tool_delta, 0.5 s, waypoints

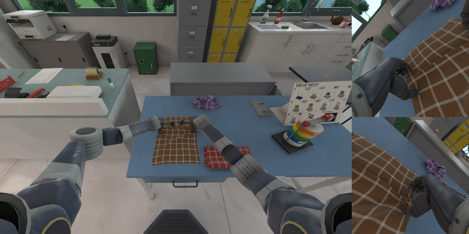R 118 725 548, -1 100 3, 0 -3 100, 55, tips 15 11 124, 21 81 126, 4 81 125, -13 82 122, -28 84 110. L -105 725 538, 0 100 3, 0 3 -100, 55, tips 14 -12 124, 21 -82 126, 4 -82 126, -12 -81 122, -28 -84 110. Base. Head 0 48. Camera 1541, 0 74 67, 100 0 0

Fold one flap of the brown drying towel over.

R500499506500500500463t502523497i499485498m500490499r500487500l501488500 L500500504500500500488t501493500i500506500m500504500r500508500l500509500 B500500500
